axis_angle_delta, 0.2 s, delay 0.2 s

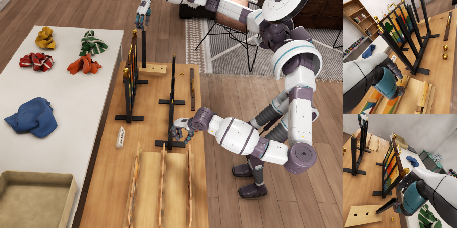R 790 -570 376, -1 0 -100, 61 79 -1, 41, tips 22 27 153, 30 88 154, 5 89 154. L 642 340 215, 0 1 -100, -66 75 1, 23, tips 21 -36 153, 30 -80 155, 6 -80 154. Base. Camera 884 1495 1453, -11 -73 -67, -99 11 4

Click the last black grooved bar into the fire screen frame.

right position: 0.2 0.1 -5.8; rotation: -0.02 -0.01 1.00 16.3; thumb: 0.0 0.0 0.0; middle: 0.0 0.0 0.0
left position: 0.0 0.0 0.0; gripper: 2.4; thumb: 0.0 0.0 0.0; index: 0.0 0.0 0.0; middle: 0.0 0.0 0.0
base: 0.0 0.0 0.0
